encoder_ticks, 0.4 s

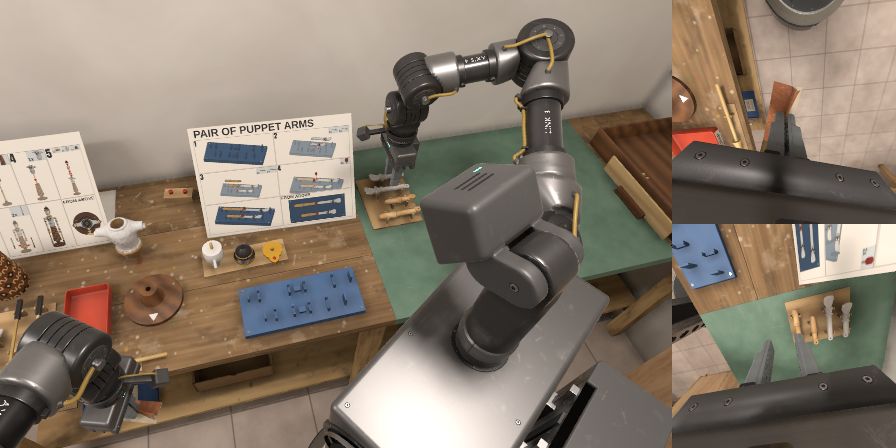R joints 125 55 -127 119 -74 13 -88, 443 -395 232, 0 0 -100, 84 -55 0, 30. L joints 111 50 -118 121 -73 5 17, 442 345 180, -1 0 -100, -63 78 1, 2. Torso joints 744. Base. Camera 49 292 1047, 38 -47 -80, -73 -68 5
3466,2676,607,3400,1201,2200,1051,30,3311,2623,701,3428,1214,2110,2242,2,744,0,0,2048

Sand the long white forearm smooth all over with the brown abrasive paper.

3444,2794,590,3339,1245,2167,895,30,3305,2576,746,3338,1229,2197,2375,5,744,0,0,2048
